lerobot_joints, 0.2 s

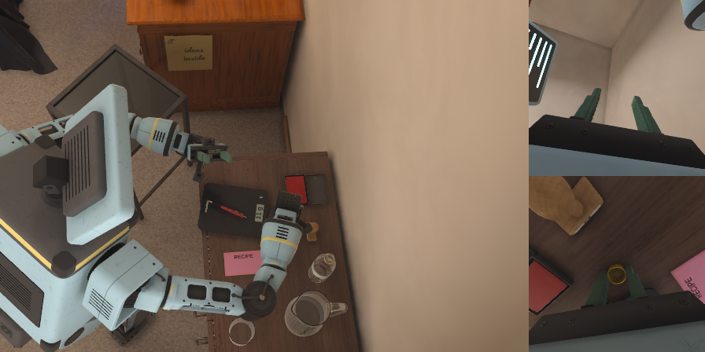R joints 88 58 -70 86 76 -86 99, 526 -412 18, -1 -1 -100, -96 -29 2, 31. L joints 89 -4 -84 61 -143 -68 73, 471 -186 319, -20 -60 77, 75 -60 -27, 56. Torso joints 426. Camera -25 -599 1754, 35 18 -92, 63 -77 9
{"right_j1.pos": 87.5, "right_j2.pos": 58.0, "right_j3.pos": -70.4, "right_j4.pos": 86.1, "right_j5.pos": 76.1, "right_j6.pos": -86.4, "right_j7.pos": 99.2, "right_grip.pos": 28, "left_j1.pos": 89.5, "left_j2.pos": -3.6, "left_j3.pos": -84.4, "left_j4.pos": 61.1, "left_j5.pos": -143.4, "left_j6.pos": -68.2, "left_j7.pos": 73.2, "left_grip.pos": 51, "t1.pos": 426.4}

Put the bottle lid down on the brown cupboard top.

{"right_j1.pos": 87.1, "right_j2.pos": 57.8, "right_j3.pos": -70.5, "right_j4.pos": 85.7, "right_j5.pos": 75.9, "right_j6.pos": -85.8, "right_j7.pos": 99.1, "right_grip.pos": 23, "left_j1.pos": 89.5, "left_j2.pos": -3.6, "left_j3.pos": -84.4, "left_j4.pos": 61.1, "left_j5.pos": -143.4, "left_j6.pos": -68.2, "left_j7.pos": 73.2, "left_grip.pos": 51, "t1.pos": 426.4}
